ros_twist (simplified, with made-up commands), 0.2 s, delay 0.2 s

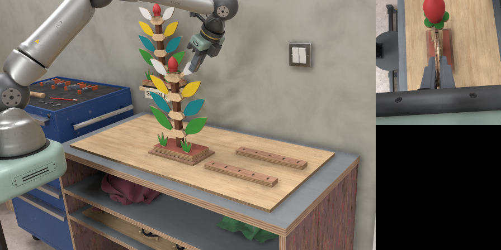R 516 -266 324, 0 58 -82, 100 1 1, 4. Base. Camera -464 -1106 593, 70 63 -33, 65 -76 -8

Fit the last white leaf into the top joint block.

twist: {linear: {x: 0.001, y: 0.003, z: -0.003}, angular: {x: 0.00, y: 0.00, z: 0.00}}
gripper: {position: 0.000}
cmd_vel: {linear: {x: 0.000, y: 0.000}, angular: {z: 0.00}}
